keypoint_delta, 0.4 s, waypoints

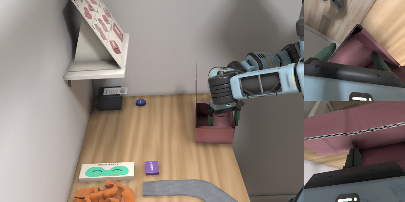R 224 890 1726, -54 84 2, -4 0 -100, 2. L 258 885 1546, -2 100 0, -93 -1 -37, 108. Base. Camera 1716, -2 44 90, 100 5 0

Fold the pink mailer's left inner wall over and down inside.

R499509500504502493505502502 L498504496498502501510500495 B500500500
